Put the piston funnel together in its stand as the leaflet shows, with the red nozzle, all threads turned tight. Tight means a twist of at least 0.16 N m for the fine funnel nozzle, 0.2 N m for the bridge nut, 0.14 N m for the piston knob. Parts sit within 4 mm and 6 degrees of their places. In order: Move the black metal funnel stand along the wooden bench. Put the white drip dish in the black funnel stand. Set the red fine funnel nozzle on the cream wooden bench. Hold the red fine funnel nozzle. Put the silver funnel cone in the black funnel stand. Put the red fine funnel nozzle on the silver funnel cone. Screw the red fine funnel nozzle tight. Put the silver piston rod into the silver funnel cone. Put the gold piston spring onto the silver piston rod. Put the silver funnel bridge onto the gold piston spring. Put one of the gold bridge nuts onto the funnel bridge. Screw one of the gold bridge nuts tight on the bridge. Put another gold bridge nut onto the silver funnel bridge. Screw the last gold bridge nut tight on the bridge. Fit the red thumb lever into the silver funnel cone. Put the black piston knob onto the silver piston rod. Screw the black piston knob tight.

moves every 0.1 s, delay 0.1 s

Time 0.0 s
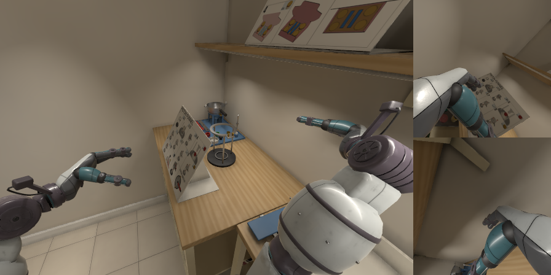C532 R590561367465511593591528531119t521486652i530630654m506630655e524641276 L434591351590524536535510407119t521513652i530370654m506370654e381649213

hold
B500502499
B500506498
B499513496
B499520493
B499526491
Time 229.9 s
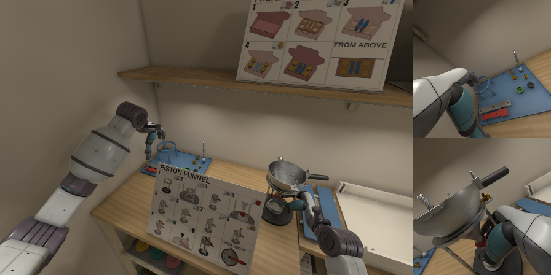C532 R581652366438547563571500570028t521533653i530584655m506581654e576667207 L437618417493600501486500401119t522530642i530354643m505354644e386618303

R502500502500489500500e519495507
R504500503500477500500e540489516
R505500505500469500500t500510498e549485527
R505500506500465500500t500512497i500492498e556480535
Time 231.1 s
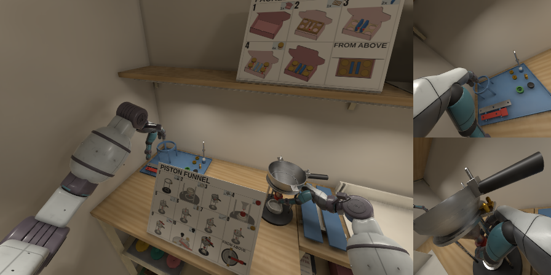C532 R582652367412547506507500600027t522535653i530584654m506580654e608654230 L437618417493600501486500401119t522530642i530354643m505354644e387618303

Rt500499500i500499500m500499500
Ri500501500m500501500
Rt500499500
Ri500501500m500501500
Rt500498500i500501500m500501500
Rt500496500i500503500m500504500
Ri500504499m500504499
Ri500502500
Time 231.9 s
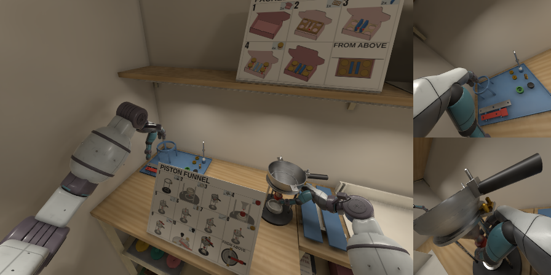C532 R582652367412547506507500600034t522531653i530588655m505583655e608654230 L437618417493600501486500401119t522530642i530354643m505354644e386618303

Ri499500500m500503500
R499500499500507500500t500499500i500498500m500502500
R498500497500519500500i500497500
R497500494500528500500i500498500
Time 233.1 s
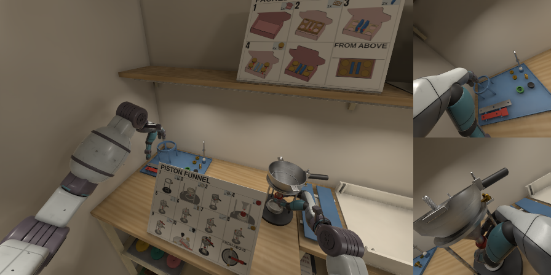C532 R581651366438547563571500570039t521528653i530587655m505588654e577667207 L437618417493600501486500401119t522530642i530354643m505354644e387618303

R500499501
hold
hold
R500499501
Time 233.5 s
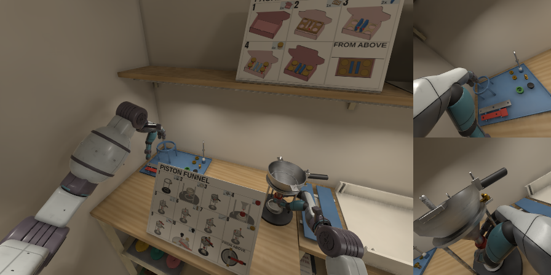C532 R581651366438547563572500570039t521528653i530587655m505588654e577667206 L437618417493600501486500401119t522530642i530354643m505354644e386618303

hold
hold
hold
hold
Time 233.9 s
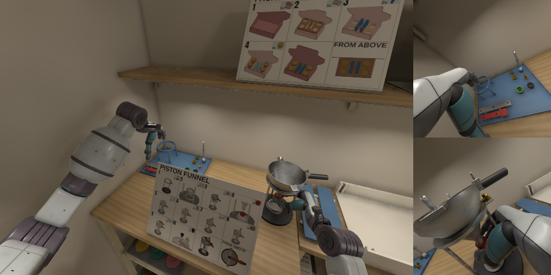C532 R581651366438547563572500570039t521528653i530587655m505588654e577667207 L437618417493600501486500401119t522530642i530354643m505354644e386618303

Rt500504500i500497500m500497500
Rt500505500i500495500m500496500
Rt500505500i500495500m500496500
Rt500504500i500498500m500496500
Rt500499500i500501500m500496501
Rm500496501
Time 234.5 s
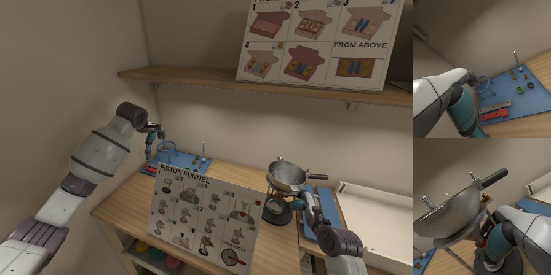C532 R581651366438547563572500570031t522532653i530584655m505583654e577667207 L437618417493600501486500401119t522530642i530354643m505354644e386618303

Rt500501500i500499500m501500500
Rt500507499i500495499m501499499
Rt501510498i500493498m500498498
Rt500508498i500495499m500498499
Rt500508498i500494499m500497499
Rt501509498i500493499
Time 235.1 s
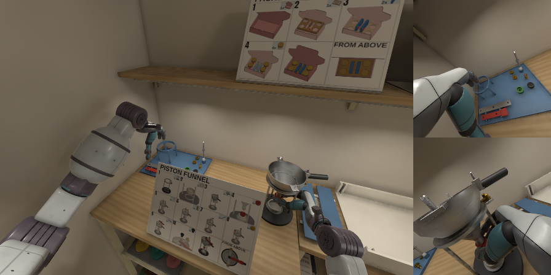C532 R581651366438547563572500570028t521534653i530583655m506582654e577667207 L437618417493600501486500401119t522530642i530354643m505354644e386618303

R501501501499494500500e511497503
R502501503499483500500e531492511
R504501504500472500500t500510498e547487521
R506502505500466500500t501512497i499492498m500497499e546485533
R505500506500464500500t500513497i499491498e546482542
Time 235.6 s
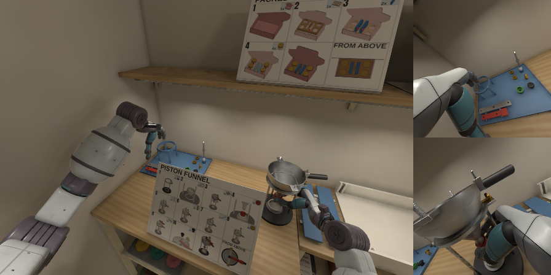C532 R581652367427547549556500583028t522534653i530583655m506581654e587664212 L437618417493600501486500401119t522530642i530354643m505354644e387618304

R504499506500466500500i499490497m500497499e544478545
R504499505500471500500
R503499503500482500500
hold
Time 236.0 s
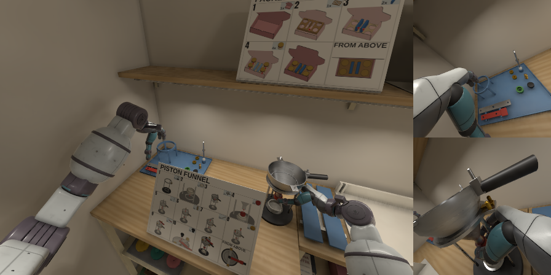C532 R581652367413547512513500599027t522534653i530583654m506580654e603657228 L437618417493600501486500401119t522530642i530354643m505354644e386618303

hold
hold
Rt499510498i500493499m500499500
Rt500503500i500498500
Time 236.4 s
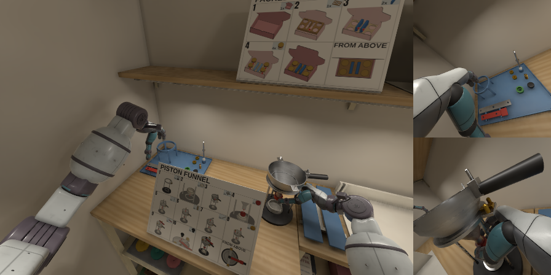C532 R582652368412547506507500600027t523534653i530583654m506580654e605655230 L437618417493600501486500401119t522530642i530354643m505354644e387618303

Rt500499500i500501500m500501500
hold
Rt500499500
Rt500499500i500501500m500501500
Rt500496500i500503500m500503500
Ri500504500m500504500
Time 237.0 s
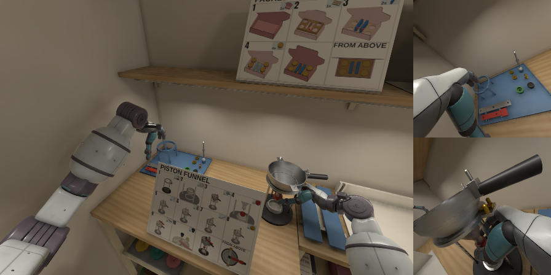C532 R582651367412547506507500600032t523532654i530586655m505582654e605655230 L437618417493600501486500401119t522530642i530354643m505354644e386618303

Ri500502500
Rt499499500m500503500
R500500500500502500500i500498500
R499500498500509500500
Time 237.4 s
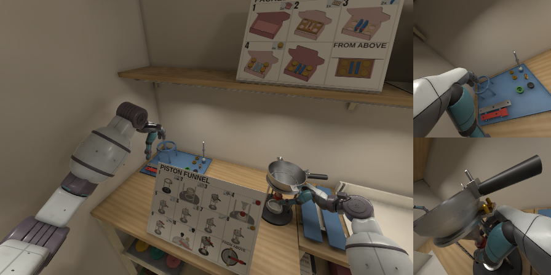C532 R582651368412547506507500600039t522528654i530589655m505586654e605655230 L437618417493600501486500401119t522530642i530354643m505354644e386618303

R498500496500518500500i500499500
R497500494500525500500
R497499494500528500500e458520464
R496499495501527500500e450520471
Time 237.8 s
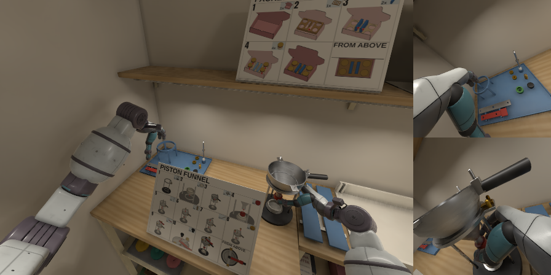C532 R582652367417547529533500594039t522528654i530587655m505587654e599659221 L437618417493600501486500401119t522530642i530354643m505354644e386618303

R497499497501523500500
R498500499500513500500
R500500500500505500500
hold
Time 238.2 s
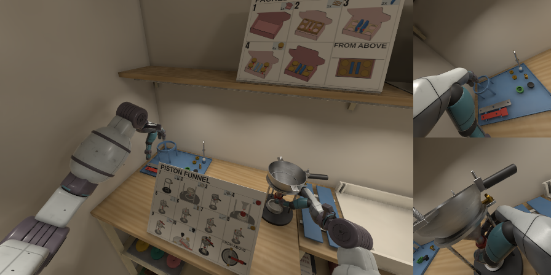C532 R582651367427547549556500583039t522528654i530587655m505587654e583666213 L437618417493600501486500401119t522530642i530354643m505354644e387618303

hold
hold
R499500500t500502499i500499500
Rt500506499i500496500m500497500
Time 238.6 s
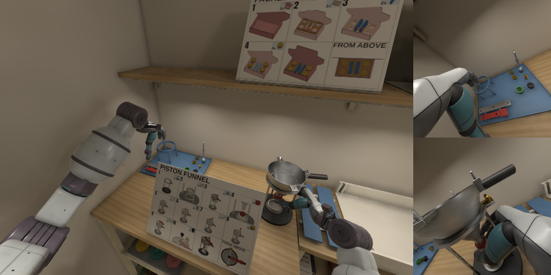C532 R581651367427547550556500583039t522528654i530587655m505587654e582666213 L437618417493600501486500401119t522530642i530354643m505354644e386618303

Ri500495500m500495500
Ri500494500
Rt499498500i500499499m500495500
Ri500500499m500495500
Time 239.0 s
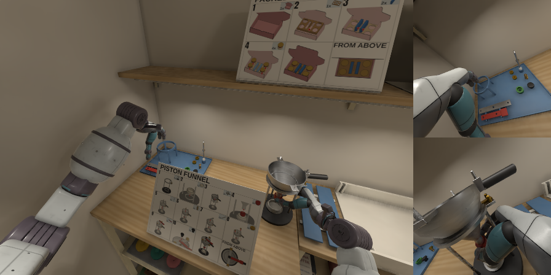C532 R581651367427547550556500583031t522532653i530584655m505583654e582666213 L437618417493600501486500401119t522530642i530354643m505354644e386618303

hold
Rt500505499i500496499m501499499
Rt501512498i500491499m501498499
Rt501511498i500492499
Rt501512498i500492499m500497499
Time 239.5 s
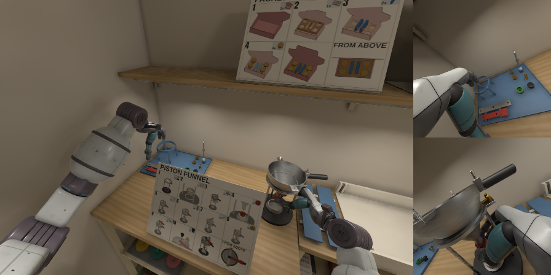C532 R581651367427547550556500583029t521532653i530583654m506580654e582666213 L437618417493600501486500401119t522530642i530354643m505354644e386618303

Rt501513497i499490497m500496498
Rt501514497m500495498
Rt501516496i499488497m500494498
hold
R500500500500496500500
R501500501500490500500
R502501503500484500500
